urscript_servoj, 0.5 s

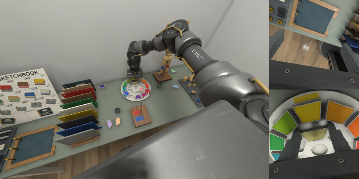R joints 92 21 -126 74 -57 11 -20, 603 -257 29, 0 0 -100, -26 -97 0, 53. L joints -29 136 22 111 -60 31 140, 456 440 310, 0 0 -100, 0 -100 0, 110. Torso joints 690. Base. Head -25 53. Camera 117 -31 638, 54 -25 -80, -42 -91 0
servoj([1.6107, 0.3738, -2.1941, 1.2828, -0.9882, 0.1964, -0.3526]) # right
rq_move(133) # right
servoj([-0.5014, 2.3770, 0.3869, 1.9374, -1.0479, 0.5386, 2.4481]) # left
rq_move(0) # left
set_torso([0.690])
set_base([0.000, 0.000, 0.0000])
set_head([-0.4343, 0.9267])

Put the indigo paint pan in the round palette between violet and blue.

servoj([1.6313, 0.3866, -2.1868, 1.3126, -1.0033, 0.1948, -0.3428]) # right
rq_move(98) # right
servoj([-0.5006, 2.3766, 0.3868, 1.9383, -1.0482, 0.5385, 2.4484]) # left
set_base([0.000, 0.000, -0.0002])
set_head([-0.4333, 0.9268])
